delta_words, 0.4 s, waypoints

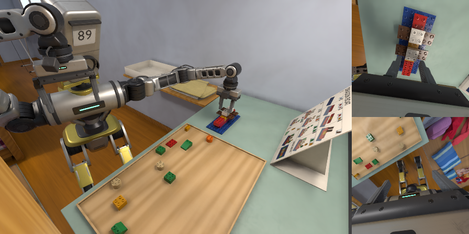R -288 244 436, 0 100 0, -83 0 -56, 110. L 270 470 787, 0 100 0, 75 0 -66, 46. Base. Camera 563, 1 56 83, 100 -1 0

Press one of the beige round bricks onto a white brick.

R right 0 L left 114 up 5 near 115 tipaway 0 B500500500
